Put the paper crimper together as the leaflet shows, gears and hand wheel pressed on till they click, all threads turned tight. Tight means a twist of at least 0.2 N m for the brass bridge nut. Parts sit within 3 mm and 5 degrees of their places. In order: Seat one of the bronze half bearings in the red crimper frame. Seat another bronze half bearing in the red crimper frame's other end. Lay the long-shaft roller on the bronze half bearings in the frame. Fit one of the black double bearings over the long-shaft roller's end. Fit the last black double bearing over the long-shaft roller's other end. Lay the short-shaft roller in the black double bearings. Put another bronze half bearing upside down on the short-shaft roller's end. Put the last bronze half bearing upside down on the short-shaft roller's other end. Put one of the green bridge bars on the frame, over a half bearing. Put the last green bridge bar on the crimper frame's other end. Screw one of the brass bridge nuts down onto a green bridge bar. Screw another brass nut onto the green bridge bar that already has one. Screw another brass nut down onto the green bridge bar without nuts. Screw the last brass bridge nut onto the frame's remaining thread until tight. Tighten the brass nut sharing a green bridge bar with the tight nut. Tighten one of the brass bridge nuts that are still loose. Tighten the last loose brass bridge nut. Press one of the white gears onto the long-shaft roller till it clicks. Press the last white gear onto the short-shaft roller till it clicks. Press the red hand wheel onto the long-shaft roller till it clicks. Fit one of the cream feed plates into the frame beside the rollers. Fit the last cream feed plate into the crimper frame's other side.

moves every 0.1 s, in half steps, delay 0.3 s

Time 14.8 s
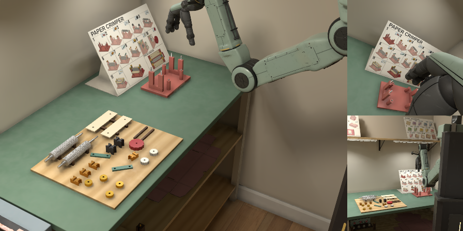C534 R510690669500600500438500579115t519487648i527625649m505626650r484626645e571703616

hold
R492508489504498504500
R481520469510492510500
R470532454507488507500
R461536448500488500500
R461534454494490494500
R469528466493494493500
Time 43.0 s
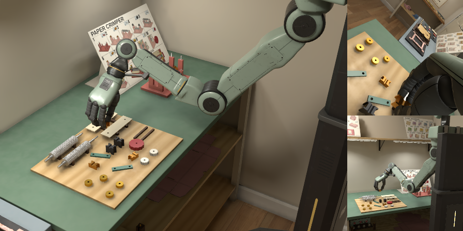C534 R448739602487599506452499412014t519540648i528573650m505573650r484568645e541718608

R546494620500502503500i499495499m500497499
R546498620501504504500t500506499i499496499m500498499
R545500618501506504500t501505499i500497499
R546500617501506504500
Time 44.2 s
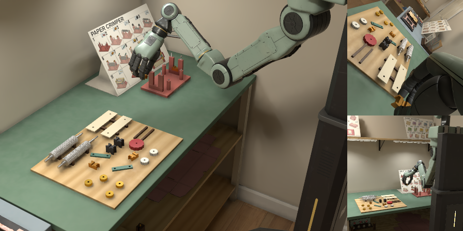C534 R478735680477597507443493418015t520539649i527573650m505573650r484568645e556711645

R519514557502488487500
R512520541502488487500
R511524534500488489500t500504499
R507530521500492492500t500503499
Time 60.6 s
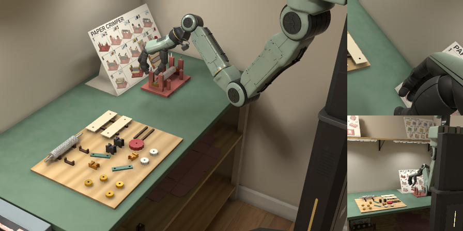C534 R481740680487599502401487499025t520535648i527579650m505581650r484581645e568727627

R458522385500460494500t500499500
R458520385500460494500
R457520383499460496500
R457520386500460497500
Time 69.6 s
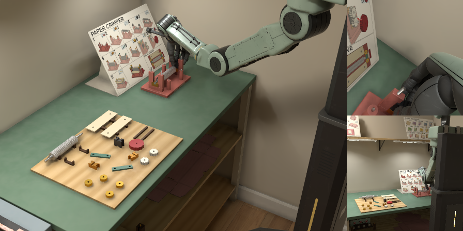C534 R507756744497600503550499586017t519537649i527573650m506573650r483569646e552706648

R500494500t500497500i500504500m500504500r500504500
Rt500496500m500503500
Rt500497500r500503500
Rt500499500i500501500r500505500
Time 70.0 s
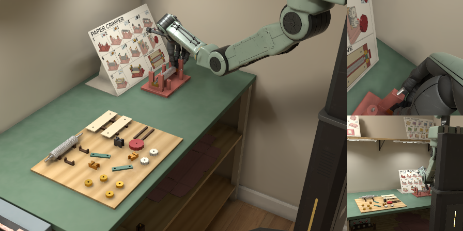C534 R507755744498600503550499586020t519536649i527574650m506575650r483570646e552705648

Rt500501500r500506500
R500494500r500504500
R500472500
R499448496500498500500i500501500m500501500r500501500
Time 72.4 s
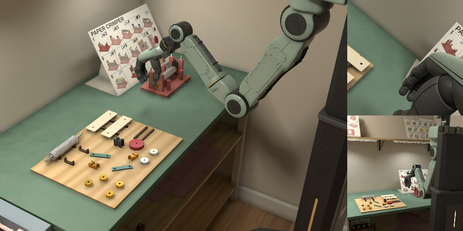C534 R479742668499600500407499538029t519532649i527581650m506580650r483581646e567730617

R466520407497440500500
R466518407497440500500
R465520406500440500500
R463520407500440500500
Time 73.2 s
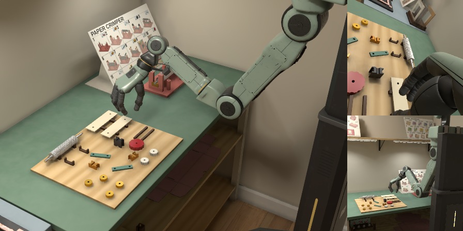C534 R464750628500600501414500449029t519532649i527581650m506580650r483581646e558728612

R477512439499460501500
R482510456500470500500
R492506474499484499500
R496500490497494500500
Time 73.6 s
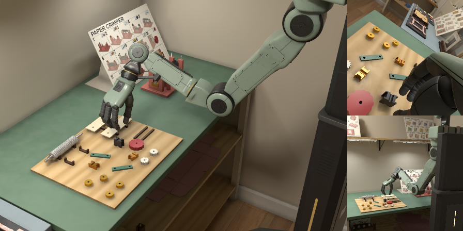C534 R457754608499600501444500417029t519532649i527581650m506580650r483581646e547723608

hold
R501500501
hold
hold
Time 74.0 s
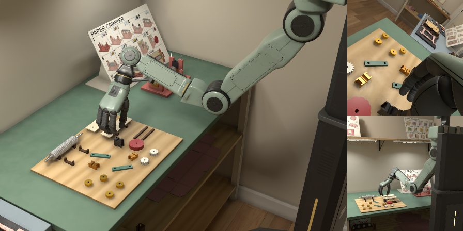C534 R456754605500600500450500413029t519532649i527581650m506580650r483581646e544721608

R504528499
R509556494t500504500i500498500m500498500r500497500
R507560496t500507500i500495500m500495500r500494500
R501544499i500495500
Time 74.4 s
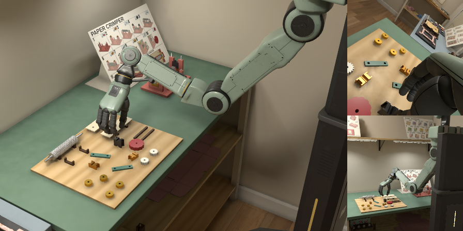C534 R456756605500600500450500413029t519532649i527581650m506580650r483581646e545722607

R501524499t500505500i500495500m500495500r500494500
R501508499t500502499i500499500m500499500
Rt501506498i500497499m500498499r500495500
Rt501510497i500495499m500498499
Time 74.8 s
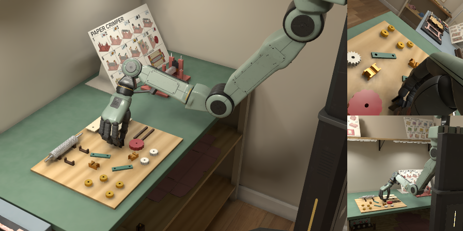C534 R457767604500600499450500413018t519538649i527575650m506575650r483575646e548724606

Rt501512497i500494498m500497499
Rt501510497m500497499
Ri500494498m500496498r500499500
hold
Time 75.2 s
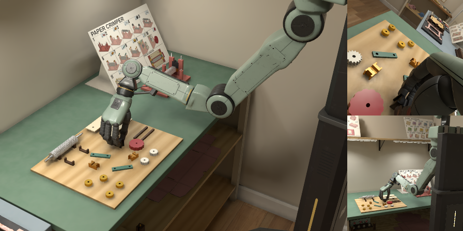C534 R457767604500600500450499413015t520541648i527575650m506574650r483570646e548724606

R500494503i500493498
R500472503500502500500
R501448507500508500500
R508438528500524500500
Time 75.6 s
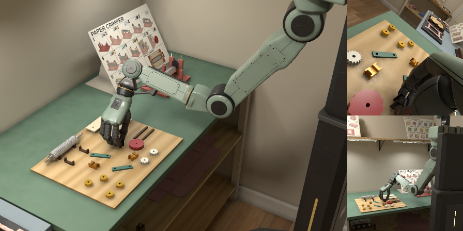C534 R457767604500600500450500413014t520541648i527575650m506574649r483570646e548724606

R515438550500542500500
R520440561500554500500
R520442567500558500500
R519444568500560500500
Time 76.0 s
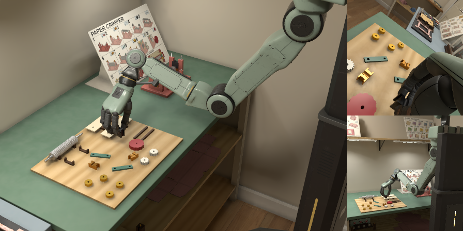C534 R458754610499600500435499424014t520541648i528574650m506574649r483570646e551725608

R520446567500560500500
R521450568500560500500
R520456570500560500500
R519468568500560500500
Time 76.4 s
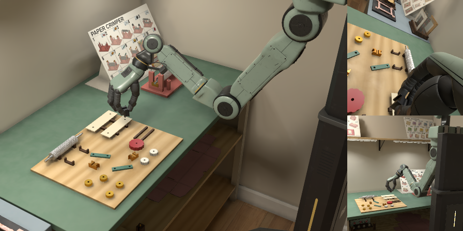C534 R462743623499600500411499455014t520541648i528574650m506574649r483569646e555727610

R519478565501558501500
R519490568503560500500
R519498568501560499500
R519500568503560500500
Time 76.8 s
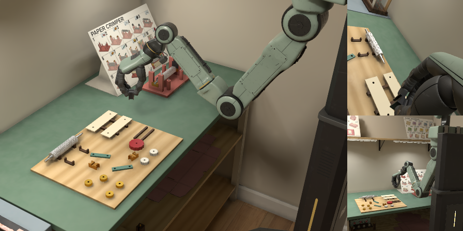C534 R467733640497600500400497505014t520541648i528574650m506574649r483569646e559729611

R519500568503560500500
R520502567501558499500
R520502567501558499500
R519502568503560500500
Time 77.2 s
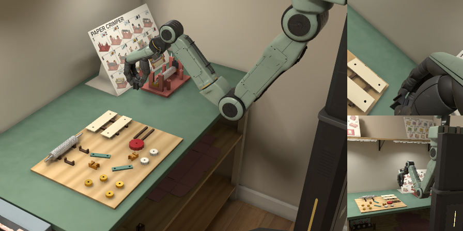C534 R471733655497600501413497550014t520541648i528574650m506574649r483569646e561729611

R519500568503560500500
R519500568503560497500
R519502568503560497500
R517502567503560500500
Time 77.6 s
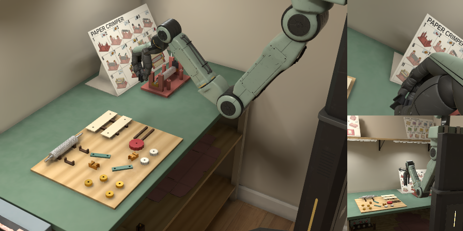C534 R475733669497600502439497579014t520541648i528574650m506574649r483569646e559728612

R519500568501560499500
R517500570503560497500
R517502570503560497500t500509498
R519504568501560499500
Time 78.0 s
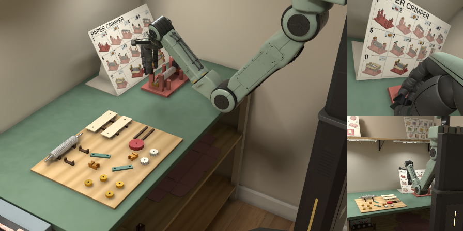C534 R479733684498600503481497598014t520541648i528574650m506574649r483569646e554724616

R519506565501558499500
R513522554501548499500
R511540540501534499500
R507546521501518499500
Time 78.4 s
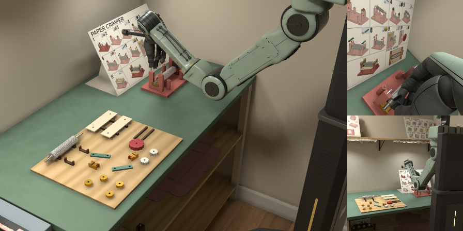C534 R484733699501600504527496596014t519540648i528574650m506574649r483569646e545716624

R501540504
R499524499
hold
hold
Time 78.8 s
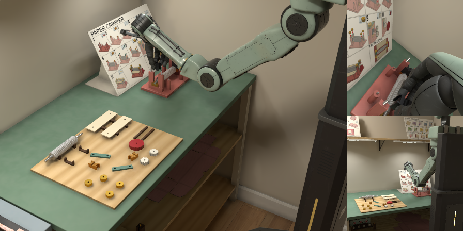C534 R486742706502600504547496588014t519540649i528574650m506574649r483569646e542711629

R501500499
R503502500499502501500
R501506501496504504500
R500508503
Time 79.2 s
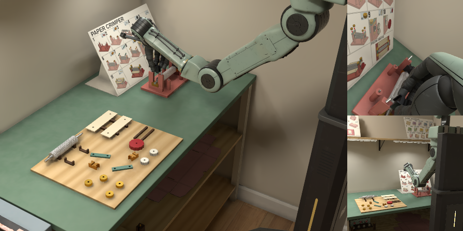C534 R486743706502600504547495588014t519540649i528574650m506574649r483569646e542711629

R500508500499500501500
R501508499
R500508500
hold
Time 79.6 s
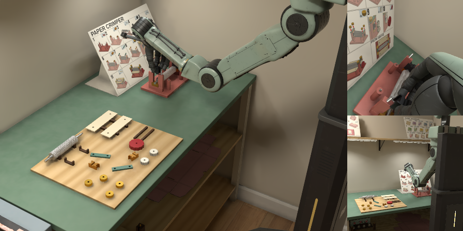C534 R486745706500600502548498587014t519540649i528574650m506574649r483569646e543711629

hold
hold
R501522499
R501544499
R500548500499500501500
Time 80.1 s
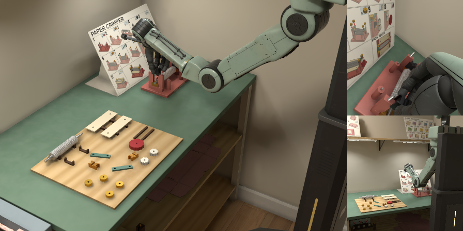C534 R486746706500600502548498587014t519540649i528574650m506574649r483569646e543712629

R499538499r500498499
R500522497
hold
hold
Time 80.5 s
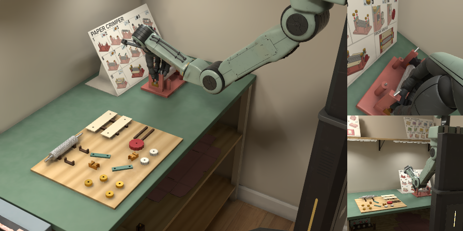C534 R486754706500600501548499588014t519540649i528574650m506574649r483570646e544713628

R499502499501500501500t500507498i499495499m500498500
Rt500502500i500498500m500499500r500499500
R500498500t500499500i500501500m500501500r500501500
hold
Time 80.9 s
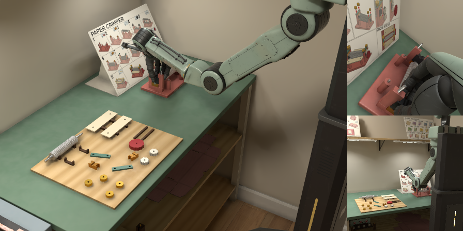C534 R486756706500600501548499588014t519540649i528574650m506574649r483570646e545713628

R499496499499502499500t500499500i500501500r500501500
R499494499i500501500m500501500r500501500
R500494500500500500500t500497500i500503500m500503500r500503500
hold
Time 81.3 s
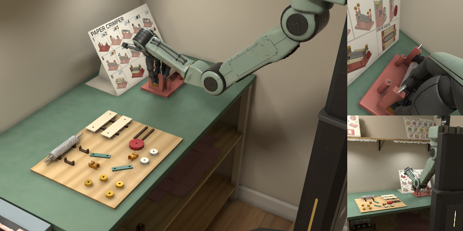C534 R486756706499600502548499588017t519539649i527575650m505575650r483571646e545714628

hold
Rt500498500i500500499m500500499r500504500
R500496500i500499500m500499500r501504500
R500472500
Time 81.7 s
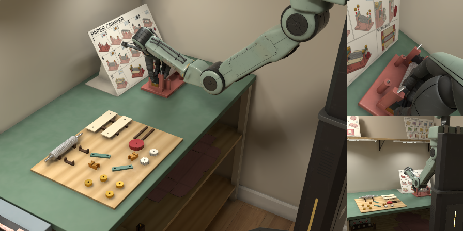C534 R486755706500600501549499587022t519537649i527578650m505578650r483574646e544713628

R499446499t501497500i500502501m500502501r500503500
R492428486500496500500t501494500i500505500m500506500r500506500
R479426470501488499500t500493500i500507500m500508500r500507500
R459450440503476497500
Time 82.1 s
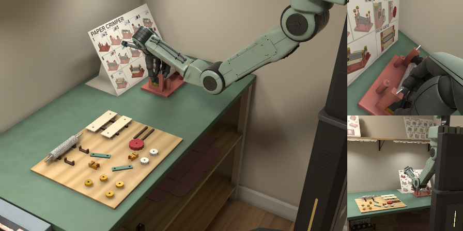C534 R486751706500600501549499587024t519535649i527578650m505577650r484578646e543712629

R439480411503466497500t500497500
R431498397503462497500
R431500397504460499500
R431500400504460499500
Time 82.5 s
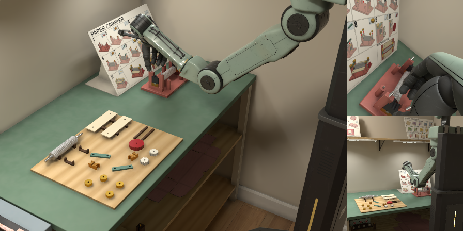C534 R479738696500600503537497593038t519528649i528585650m505585650r484585646e541713622

R432502398503460500500
R431500400504460501500
R432500398504462501500
R432502398503462500500
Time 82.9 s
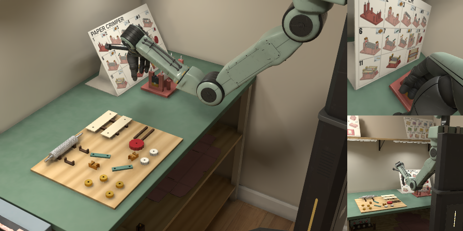C534 R466738677500600506511494599039t519527649i528585650m505586650r484585646e540716613

R432500398503460500500
R432502401503460503500
R432506401503460503500
R434512400503460503500
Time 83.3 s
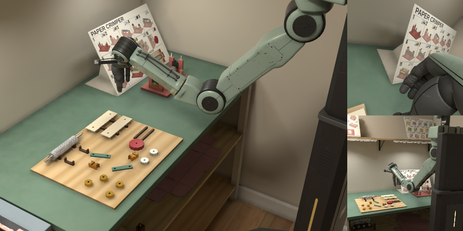C534 R448738651498599510477490597039t519527649i528585650m505586650r484585646e538718600

R432516401503462506500
R434526403501462504500
R437532406503462503500
R437538406501462504500
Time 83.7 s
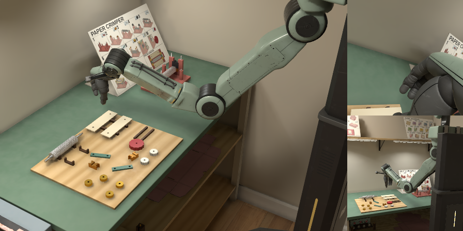C534 R435739632494599512452487587039t519527649i528585650m505586650r484585646e537717594

R438542410503464506500
R443540418501468504500
R450536428500472506500
R463528447500478506500
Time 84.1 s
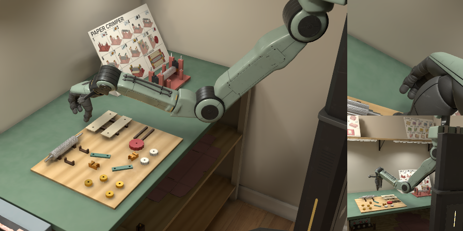C534 R421746610489599512429484569039t519527649i528585650m505586650r484585646e535716587

R477520464499484504500
R488510484
R496502499499498501500
hold
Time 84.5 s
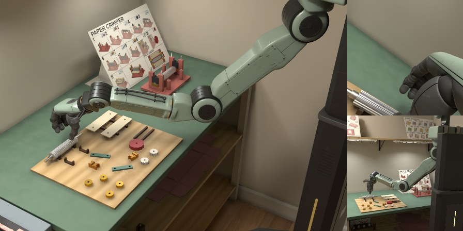C534 R409755593484598511416481551039t519527649i528585650m505586650r484585646e531712582

hold
hold
R500500500
R499514499
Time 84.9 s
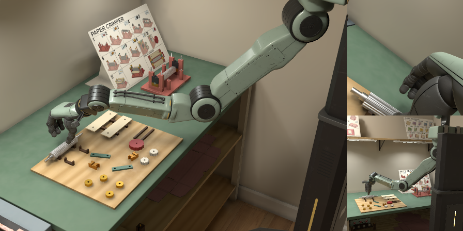C534 R408755592484598510415481549039t519527649i528585650m505586650r484585646e531712582

R496540493
R494554491t500504500i500496500m500497500r500495500
R497552494t500506500i500495500m500493500r500494500
R500536497i500495500m500490500r500494500
